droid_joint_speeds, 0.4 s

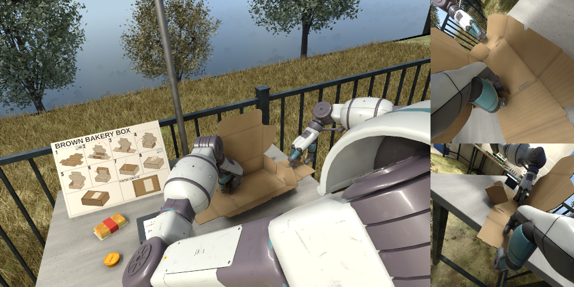R joints 76 43 -64 70 112 -70 -83, 744 -230 4, -1 15 -99, -7 99 15, 26, tips 25 25 134, 25 89 135, 9 54 93. L joints 65 35 -50 92 62 -70 -49, 749 131 21, 24 22 -95, -13 97 19, 14, tips 22 -49 153, 31 -66 149, 5 -101 149. Torso joints 490. Base. Camera -52 454 722, 82 -30 -49, -40 -91 -10

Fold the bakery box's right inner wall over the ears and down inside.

[0.03, 0.02, 0.03, 0.07, 0.00, -0.04, 0.07, 0.90, -0.001, 0.007, -0.004, 0.000, 0.000, 0.000, 0.000, 0.000, 0.000, 0.00, 0.00, 0.00, 0.00, 0.00, 0.00, 0.00, 1.00, 0.000, 0.000, 0.000, 0.000, 0.000, 0.000, 0.000, 0.000, 0.000, 0.000, 0.000, 0.000, 0.000]
